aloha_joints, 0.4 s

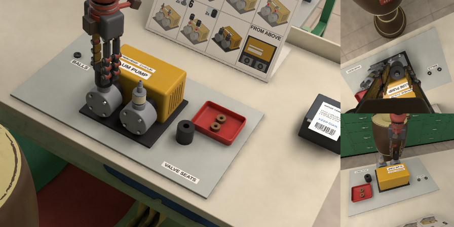R joints 6 3 38 105 -1 35 -167, 482 -52 970, -1 -1 -100, 32 95 -1, 42. Torso joints 270. Camera -322 -680 1880, 61 33 -72, 55 -83 9
[0.111, 0.044, 0.660, 1.840, -0.013, 0.605, -2.918, 0.32, 0.270]

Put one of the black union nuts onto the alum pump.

[0.115, 0.059, 0.674, 1.838, -0.004, 0.574, -2.939, 0.25, 0.270]
